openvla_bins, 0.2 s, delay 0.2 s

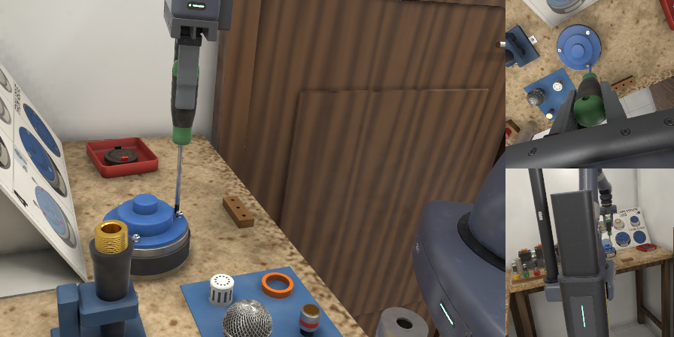R -81 -89 579, -13 89 43, -22 -45 87, 32. Camera 392, 11 -90 -42

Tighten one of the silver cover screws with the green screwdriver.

130 128 128 119 207 165 51
